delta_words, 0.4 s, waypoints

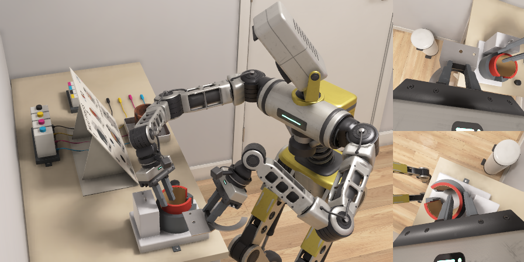R -81 1210 1382, 35 90 -28, -60 -1 -80, 26. L 43 1150 1256, -55 82 -16, -29 0 96, 29. Base. Camera 1355, 0 57 82, 100 -1 0

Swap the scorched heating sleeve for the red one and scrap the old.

R right 3 up 40 away 54 tipaway 1 ccw 12 tipleft 5 L up 1 tipaway 0 close 29 B500500500
